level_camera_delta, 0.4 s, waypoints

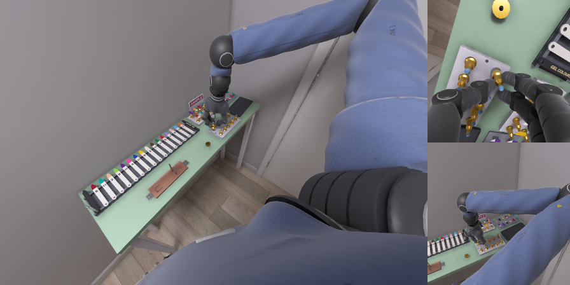R 0 513 562, -9 98 19, -96 -14 25, 3, tips 0 -15 177, 15 13 179, -15 8 177. Base. Camera 571, 0 77 64, 100 0 0

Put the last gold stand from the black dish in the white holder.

R502512500499500504497t500504499i500494498m500500500 B500500500
